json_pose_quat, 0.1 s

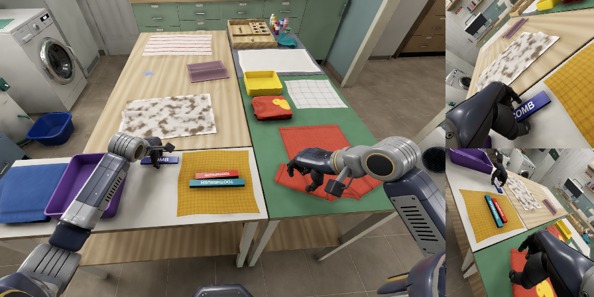R 399 -239 126, 0 0 -100, 82 57 0, 28, tips 15 17 124, 15 76 125, 7 44 74, -10 40 66, -22 39 59. L 583 211 15, 2 0 -100, -100 3 -2, 27, tips 15 -17 124, 16 -76 126, 7 -43 74, -10 -40 66, -22 -39 60. Base. Camera 109 -5 621, 65 -3 -76, -5 -100 0
{"right": {"position": [0.399, -0.239, 0.126], "rotation": [0.000, -0.466, -0.885, 0.002], "gripper": 0.028, "thumb": [0.015, 0.017, 0.124], "index": [0.015, 0.076, 0.125], "middle": [0.007, 0.044, 0.074], "ring": [-0.010, 0.040, 0.066], "little": [-0.022, 0.039, 0.059]}, "left": {"position": [0.583, 0.211, 0.015], "rotation": [0.006, -0.697, 0.717, -0.006], "gripper": 0.027, "thumb": [0.015, -0.017, 0.124], "index": [0.016, -0.076, 0.126], "middle": [0.007, -0.043, 0.074], "ring": [-0.010, -0.040, 0.066], "little": [-0.022, -0.039, 0.060]}, "base": [0.000, 0.000, 0.000]}

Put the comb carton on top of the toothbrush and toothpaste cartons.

{"right": {"gripper": 0.027, "index": [0.015, 0.077, 0.125], "ring": [-0.010, 0.040, 0.065], "little": [-0.021, 0.039, 0.059]}, "left": {"position": [0.583, 0.211, 0.011], "rotation": [0.005, -0.698, 0.716, -0.005], "gripper": 0.028, "thumb": [0.015, -0.018, 0.125], "middle": [0.006, -0.043, 0.073], "little": [-0.021, -0.039, 0.060]}}
